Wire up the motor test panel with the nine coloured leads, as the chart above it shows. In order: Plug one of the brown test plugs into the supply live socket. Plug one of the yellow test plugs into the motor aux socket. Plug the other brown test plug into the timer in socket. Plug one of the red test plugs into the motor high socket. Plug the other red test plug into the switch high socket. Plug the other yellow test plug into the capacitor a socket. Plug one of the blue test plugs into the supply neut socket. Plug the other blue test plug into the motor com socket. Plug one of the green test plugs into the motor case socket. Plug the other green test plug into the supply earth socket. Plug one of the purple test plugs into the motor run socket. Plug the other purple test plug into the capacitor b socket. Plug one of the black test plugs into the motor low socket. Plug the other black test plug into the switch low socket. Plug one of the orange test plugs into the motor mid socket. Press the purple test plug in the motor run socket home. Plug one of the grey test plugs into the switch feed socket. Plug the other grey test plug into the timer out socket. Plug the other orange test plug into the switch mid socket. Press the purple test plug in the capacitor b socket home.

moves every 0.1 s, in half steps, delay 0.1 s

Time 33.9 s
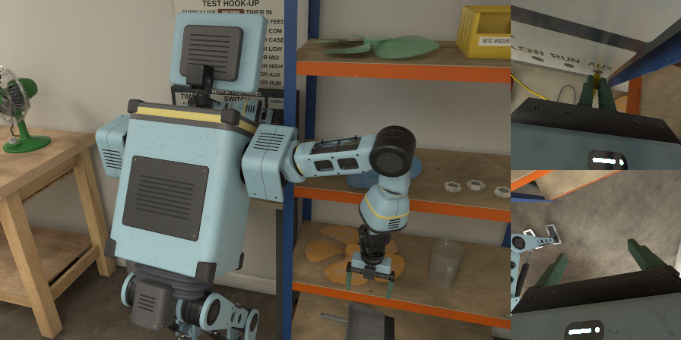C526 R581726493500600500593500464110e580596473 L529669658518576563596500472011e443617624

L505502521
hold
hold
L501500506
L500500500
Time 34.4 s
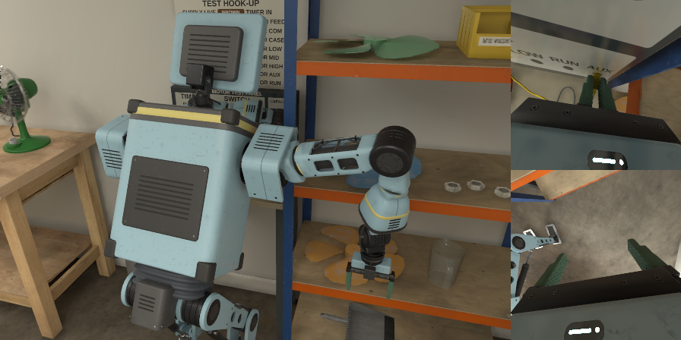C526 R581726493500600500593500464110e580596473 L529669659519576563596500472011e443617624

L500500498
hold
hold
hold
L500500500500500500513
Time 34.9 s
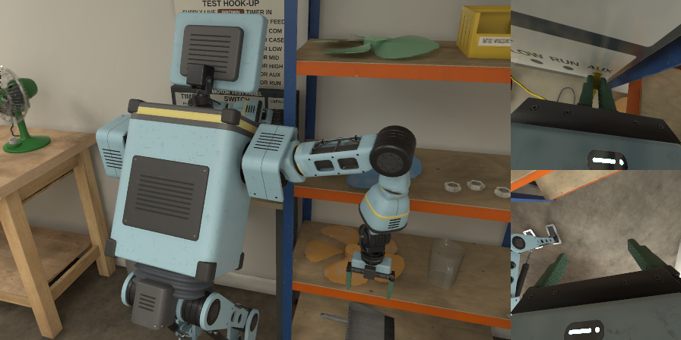C526 R581726493500600500593500464110e580596473 L529669659519575564596500472011e443617625

L498498498
L494482483
L486462466
L479442443e483456506
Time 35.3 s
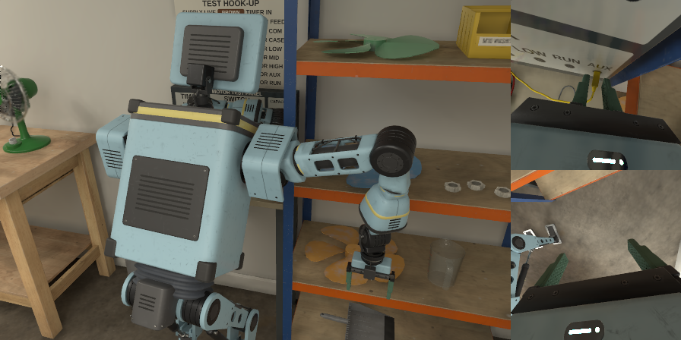C526 R581726493500600500593500464110e580596473 L528665655519575564596500472024e441615625

L471436428500504500500e477450509
L455468431500520502500e446464525
L441510444500542502500e415484543
L423540472500564500500
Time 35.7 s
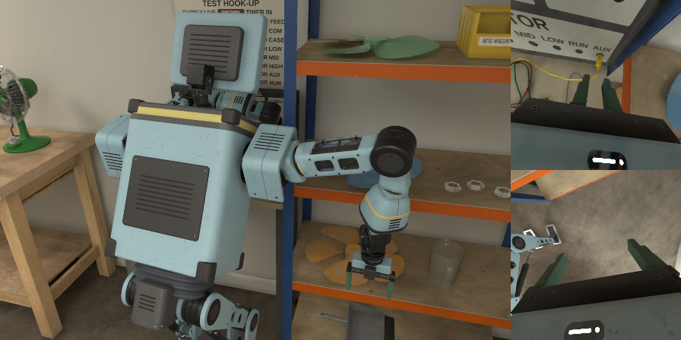C526 R581726493500600500593500464110e580596473 L517659640533574558587500451024e430607631

L410552494498580500500
L405556503498586502500e322530545
L407554502500586500500e330526521
L421546500500574500500e364514504
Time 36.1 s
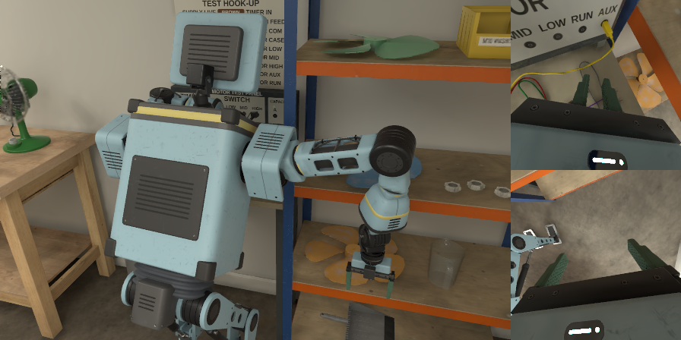C526 R581726493500600500593500464110e580596473 L497671641560575529543501410024e395613640

L437540500498558500500e402498495
L447530503498550500500e429490490
L449528505500544500500e443490490
L457522508500538500500e459494492
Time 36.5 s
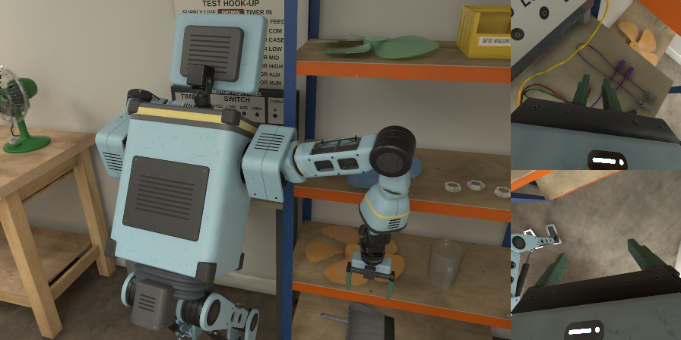C526 R581726493500600500593500464110e580596473 L486677641566575506509500400024e378612638

L469520506500530500500e474504495
L485510504500518500500
L494506501500508500500
hold
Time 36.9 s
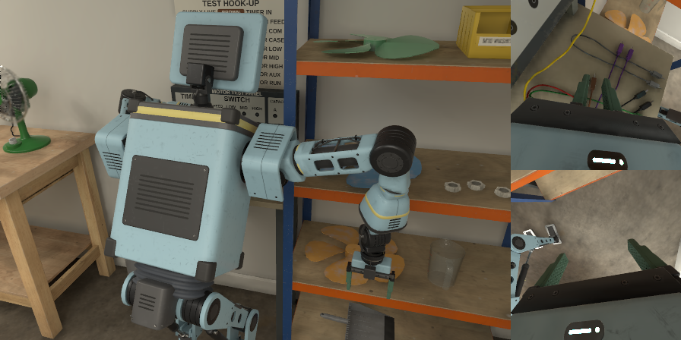C526 R581726493500600500593500464110e580596473 L483679642567574498497500400024e374613638

hold
L502520498
L506540497500502500500
L506556497
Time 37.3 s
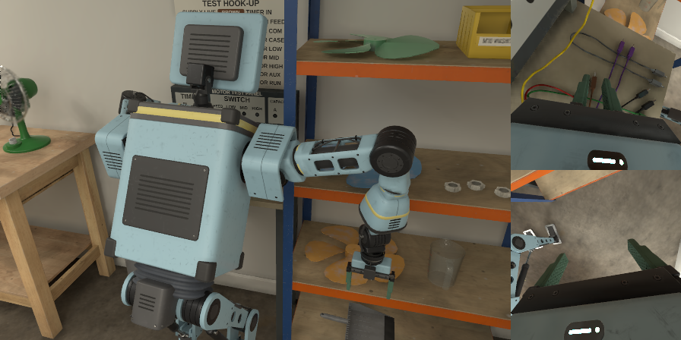C526 R581726493500600500593500464110e580596473 L484685642567574498496500400024e375615638

L508558499
L506550499e522522505
L504532499
L500516500
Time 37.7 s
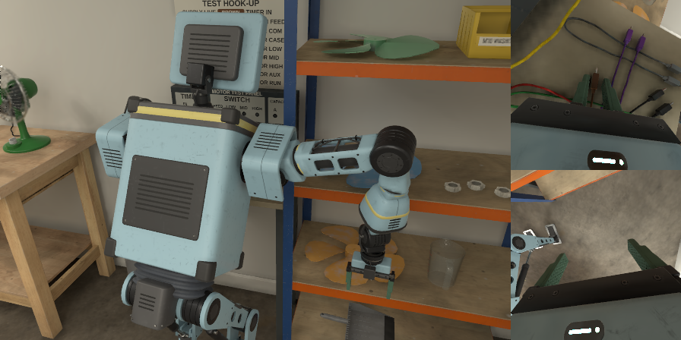C526 R581726493500600500593500464110e580596473 L485693641567574498496500400024e378620639

hold
hold
hold
L500502500500500502476
hold
